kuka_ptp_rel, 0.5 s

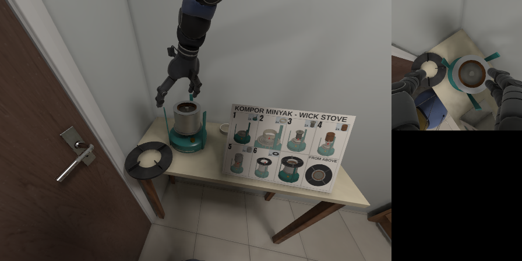R joints 145 15 -117 118 -40 21 -116, 631 148 284, 27 30 -92, 74 -67 -1, 137, tips 0 -81 176, 15 79 178, -15 79 178. Torso joints 510. Base. Head 8 40. Camera 138 8 535, 76 10 -65, 13 -99 0

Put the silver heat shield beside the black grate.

PTP_REL {A1 -1.82, A2 2.16, A3 -2.03, A4 -0.91, A5 0.38, A6 -2.94, A7 -3.25}
GRIP(137.6)
